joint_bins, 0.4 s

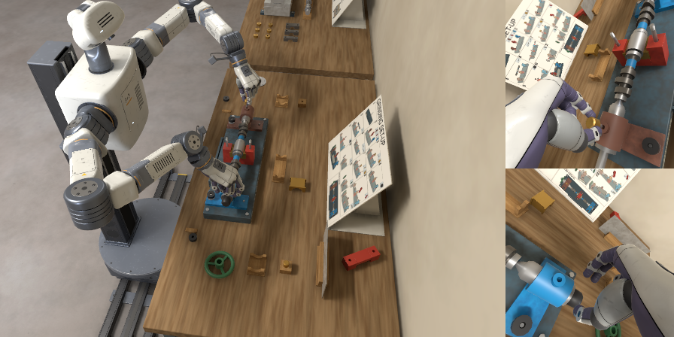R joints 117 62 -116 130 -118 70 -108, 491 -240 145, 0 -6 -100, 100 0 0, 43, tips 15 18 125, 23 76 125, 6 75 125, -10 41 66, -21 39 60. L joints 111 67 -106 121 92 -51 10, 489 201 166, 1 -1 -100, -71 71 -1, 4, tips 15 -34 124, 16 -60 125, 6 -45 62, -10 -42 56, -22 -42 51. Torso joints 636. Base. Camera 691 -1041 1145, -10 67 -74, 99 14 0

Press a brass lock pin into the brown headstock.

128 128 128 128 128 128 128 113 128 128 128 128 128 128 128 128 128 128 128 128 128 128 128 128 128 127 130 123 129 130 0 128 128 128 128 128 128 128 128 128 128 128 128 128 128 128 128 128 128 128
